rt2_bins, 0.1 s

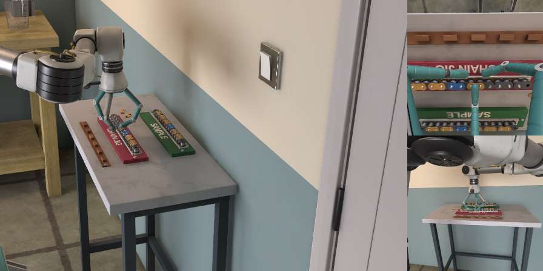R 490 -199 11, 2 0 -100, 55 83 1, 27, tips 0 -20 167, 18 10 167, -16 9 168. Base. Camera 13 -1834 756, 39 83 -40, 91 -41 3

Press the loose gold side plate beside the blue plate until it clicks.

0 134 139 133 127 128 120 205 128 128 128 128 128 128 128 128 128 128 128 128
